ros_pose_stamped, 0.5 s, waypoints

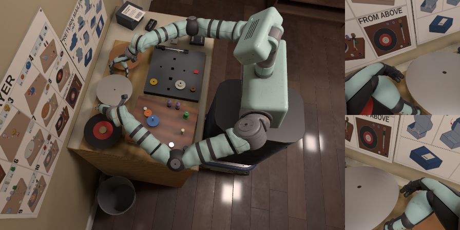R 720 -50 48, 1 50 -87, 100 -8 -3, 66, tips 13 0 105, 20 78 105, 5 78 106. L 720 140 50, 2 -50 -87, -100 -7 2, 66, tips 13 0 105, 18 -78 105, 3 -79 105. Base. Camera 393 569 1095, 2 -39 -92, -99 -16 4
right_pose: {position: {x: 0.7199, y: -0.0499, z: 0.0481}, orientation: {x: -0.713, y: -0.652, z: -0.180, w: 0.187}}
right_gripper: {position: 0.0657}
right_thumb: {thumb_x: 0.0127, thumb_y: 0.0001, thumb_z: 0.1047}
right_index: {index_x: 0.0202, index_y: 0.0784, index_z: 0.1055}
right_middle: {middle_x: 0.0053, middle_y: 0.0784, middle_z: 0.1056}
left_pose: {position: {x: 0.7200, y: 0.1396, z: 0.0504}, orientation: {x: 0.708, y: -0.657, z: 0.183, w: 0.184}}
left_gripper: {position: 0.0658}
left_thumb: {thumb_x: 0.0129, thumb_y: -0.0001, thumb_z: 0.1049}
left_index: {index_x: 0.0176, index_y: -0.0784, index_z: 0.1050}
left_middle: {middle_x: 0.0035, middle_y: -0.0785, middle_z: 0.1052}
base: {forward: 0.0000, left: 0.0000, turn_left: 0.000}

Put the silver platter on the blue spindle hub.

right_pose: {position: {x: 0.7195, y: -0.0387, z: 0.0309}, orientation: {x: -0.714, y: -0.652, z: -0.177, w: 0.183}}
right_gripper: {position: 0.0654}
right_thumb: {thumb_x: 0.0127, thumb_y: 0.0002, thumb_z: 0.1047}
right_index: {index_x: 0.0202, index_y: 0.0788, index_z: 0.1054}
right_middle: {middle_x: 0.0053, middle_y: 0.0786, middle_z: 0.1056}
left_pose: {position: {x: 0.7202, y: 0.1273, z: 0.0315}, orientation: {x: 0.709, y: -0.657, z: 0.181, w: 0.183}}
left_thumb: {thumb_x: 0.0129, thumb_y: 0.0001, thumb_z: 0.1046}
left_index: {index_x: 0.0177, index_y: -0.0785, index_z: 0.1048}
left_middle: {middle_x: 0.0035, middle_y: -0.0788, middle_z: 0.1053}
base: {forward: 0.0006, left: -0.0007, turn_left: 0.000}
